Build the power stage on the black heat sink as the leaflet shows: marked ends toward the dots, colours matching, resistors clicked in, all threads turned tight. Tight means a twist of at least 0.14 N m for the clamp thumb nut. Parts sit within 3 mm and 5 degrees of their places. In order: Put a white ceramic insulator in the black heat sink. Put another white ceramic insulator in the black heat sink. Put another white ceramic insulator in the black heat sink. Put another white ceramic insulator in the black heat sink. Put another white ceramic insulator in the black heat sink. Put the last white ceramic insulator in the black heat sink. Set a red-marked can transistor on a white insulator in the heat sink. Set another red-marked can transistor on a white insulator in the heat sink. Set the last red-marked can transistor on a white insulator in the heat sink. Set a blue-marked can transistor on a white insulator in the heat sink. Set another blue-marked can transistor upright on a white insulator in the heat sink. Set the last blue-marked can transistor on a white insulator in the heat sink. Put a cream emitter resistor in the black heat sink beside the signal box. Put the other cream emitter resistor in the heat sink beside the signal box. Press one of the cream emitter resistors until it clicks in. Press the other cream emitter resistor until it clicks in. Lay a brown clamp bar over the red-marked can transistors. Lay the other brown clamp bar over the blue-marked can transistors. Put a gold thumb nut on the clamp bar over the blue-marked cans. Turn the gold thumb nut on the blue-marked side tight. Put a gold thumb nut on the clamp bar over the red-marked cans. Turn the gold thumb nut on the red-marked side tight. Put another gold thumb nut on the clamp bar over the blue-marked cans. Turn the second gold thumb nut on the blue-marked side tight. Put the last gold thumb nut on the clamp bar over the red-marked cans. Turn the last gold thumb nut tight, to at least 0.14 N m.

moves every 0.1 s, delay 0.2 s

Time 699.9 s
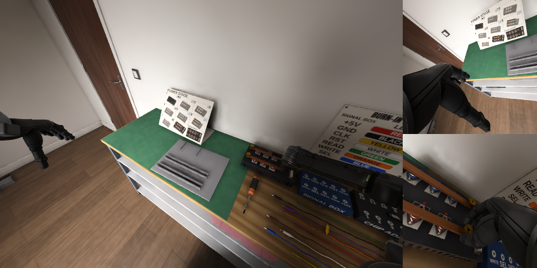C541 R605644354500600499558501581020t511523604i520554605m505556605r491535547l482535543e621568270 L406563311500600500513500401081t513510603i518411604m503410605r489410602l476412586e371543227

R501498499501449501500t501499500i500502500r501498503l501498503
R502498501502455501500r500499505l500498504
R501498501502458500500i500501500
R501498500502458500500r500500503l500500502
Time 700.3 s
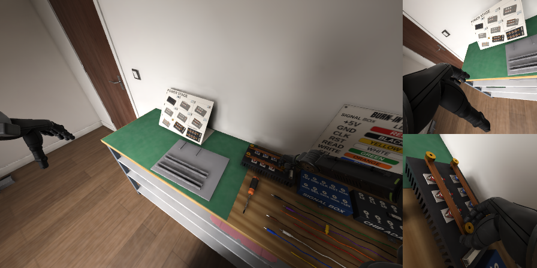C540 R605645353500600498494502600024t511521604i520557605m505558605r492534550l482534545e622565267 L406563311500600500513500401081t513510603i518411604m503410605r489410602l476412586e370543227

R499498500501457500500
R498498499501452501500r500500501l501500501e489513519
R496498498501443501500i501496500
R495498497501448502500i501495500
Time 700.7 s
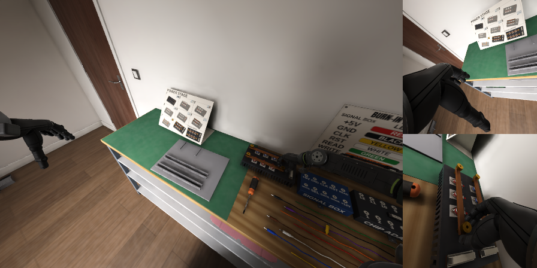C541 R606645354501600499448502586026t512521604i519561605m505558605r492533553l482533548e620567270 L406563311500600500513500401081t513510603i518411604m503410605r489410602l476412586e370543226

R493498495500465502500i503493500
R493498492500482501500
R494498491i504495499
Ri505496499
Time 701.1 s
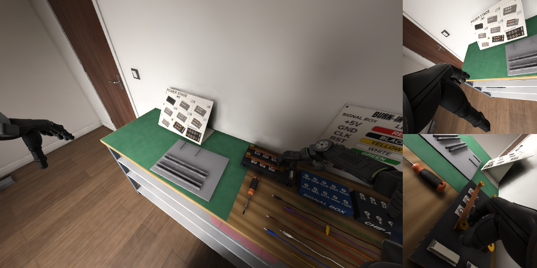C541 R606644354500600501414499551025t512521604i516558606m505558605r492534554l482533548e615571276 L405563310500600499513499401081t513510603i518411604m503410605r489410602l476412586e369544225

Ri505496499
Ri504498499
Ri500501500
R500499501499500500500i500502500
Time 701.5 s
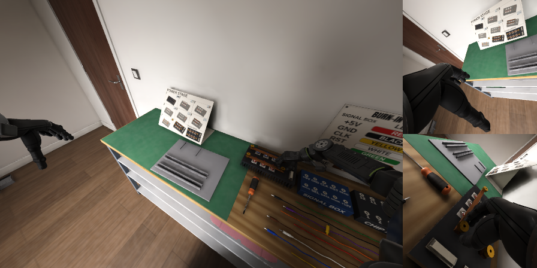C540 R605644354500600501412499547023t512521604i521555605m505558605r492534554l482533548e616572278 L406563311500600500513500401081t513510603i518411604m503410605r489410602l476412586e370543227

R500497500i499502500
R500493499i499502500r500500501l500500501
R500491498t501500500
R500490498r500500501l500500501
